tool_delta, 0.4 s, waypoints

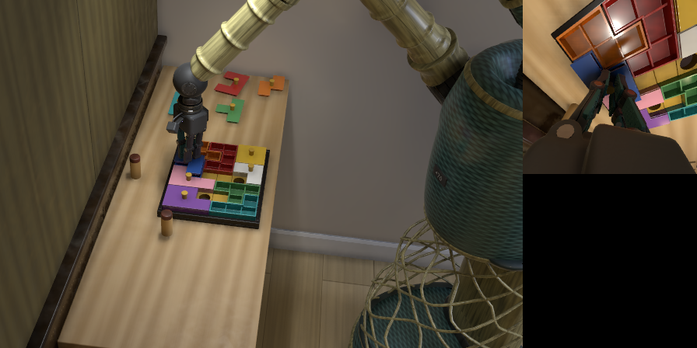R -105 1222 1488, 0 100 0, 63 0 -77, 11. Camera 1291, 5 65 76, 100 -7 0

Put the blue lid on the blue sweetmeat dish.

R501499503500500499489
